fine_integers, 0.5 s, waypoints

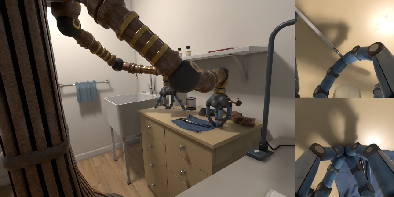R 747 -258 166, 0 5 -100, -70 71 4, 12, tips 0 -16 179, 16 0 179, 0 16 179, -16 0 179. L 690 117 197, 2 -4 -100, -93 -37 0, 0, tips 0 10 163, 121 -1 175, 0 -8 162, -131 0 170. Base. Camera 0 -781 494, 48 86 -18, 86 -50 -7
74723,-25764,16583,-11902,28865,727,1152,0,-1550,17881,1617,-7,17876,22,1561,17870,-1597,14,17898,69016,11688,19704,25821,-17455,655,0,0,959,16306,12140,-50,17478,32,-840,16229,-13094,-34,16980,0,0,0

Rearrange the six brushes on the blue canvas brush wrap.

74715,-25912,16318,-11899,28872,762,1709,0,-2133,18070,1613,-7,17978,33,1550,17871,-1608,14,17866,68979,11393,19743,25637,-17583,639,0,0,628,16039,12112,-34,17493,7,-415,15941,-13251,-33,16924,60,-11,-2
